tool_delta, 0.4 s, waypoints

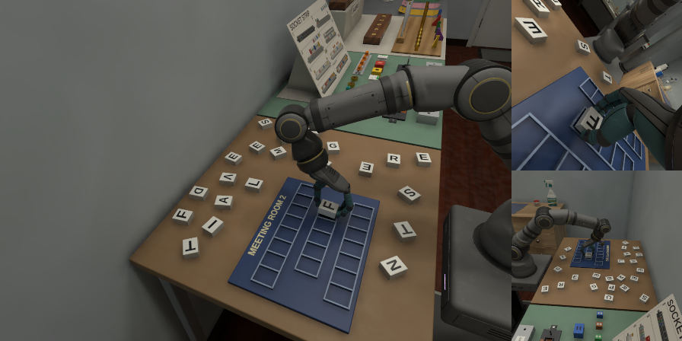R 133 518 469, -10 99 -5, 90 7 -44, 34, tips 13 16 104, 17 63 105, 3 63 105. Base. Camera 556, -4 65 76, 100 6 0

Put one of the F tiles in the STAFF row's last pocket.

R503504507498500498485t502526492i500482495m501491498 B500500500
